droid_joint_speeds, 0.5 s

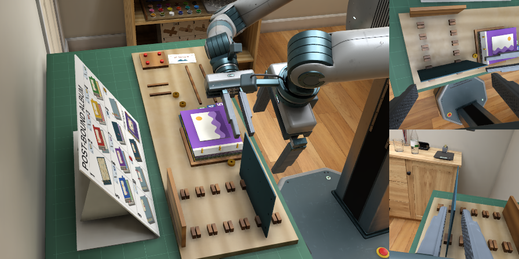R joints 48 22 -59 107 -103 45 -23, 552 154 162, 8 92 -38, 100 -8 0, 26. L joints -43 130 37 97 -42 67 -162, 585 327 304, -3 -36 -93, -8 -93 36, 128. Torso joints 753. Base. Camera 959 926 924, -25 -71 -66, -95 31 3

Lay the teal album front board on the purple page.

[-0.01, -0.05, -0.02, -0.05, -0.02, -0.02, -0.02, 0.80, 0.00, 0.00, 0.00, 0.00, 0.00, 0.00, 0.00, 0.00, 0.000, 0.000, 0.000, 0.000]
